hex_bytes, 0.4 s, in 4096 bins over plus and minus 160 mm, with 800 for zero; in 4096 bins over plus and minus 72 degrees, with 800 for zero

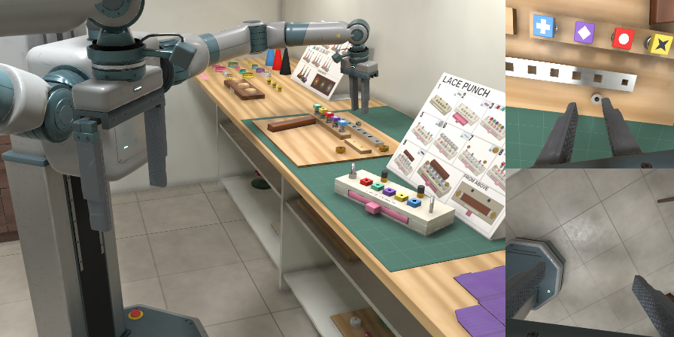R -162 310 635, 0 100 0, -35 0 -94, 128. L 364 505 1726, 12 99 7, -56 1 83, 36. Base. Camera 1382, 0 39 92, 100 0 0

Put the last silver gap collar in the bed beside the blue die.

8007FB7FE8008008000007C98598E280B7F9845B87800800800
